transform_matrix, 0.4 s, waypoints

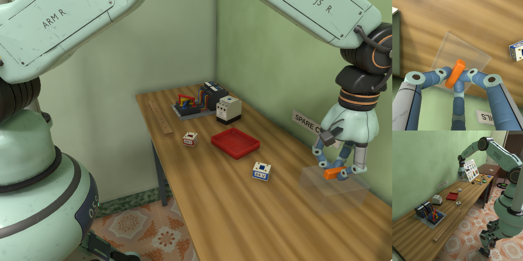R 615 -100 118, 0 0 -100, 2 100 0, 8, tips 0 -19 146, 7 6 143, -5 6 144. Base. Camera 269 -449 462, 12 85 -51, 98 -17 -5
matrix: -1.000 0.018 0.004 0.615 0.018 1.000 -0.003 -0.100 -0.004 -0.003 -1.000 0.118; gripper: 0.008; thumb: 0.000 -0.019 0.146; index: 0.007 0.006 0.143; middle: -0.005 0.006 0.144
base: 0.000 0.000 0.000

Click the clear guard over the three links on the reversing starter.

matrix: -0.990 0.144 0.006 0.597 0.144 0.990 -0.004 -0.056 -0.006 -0.003 -1.000 0.198; gripper: 0.000; thumb: 0.000 -0.003 0.138; index: -0.002 -0.004 0.136; middle: 0.006 -0.008 0.135
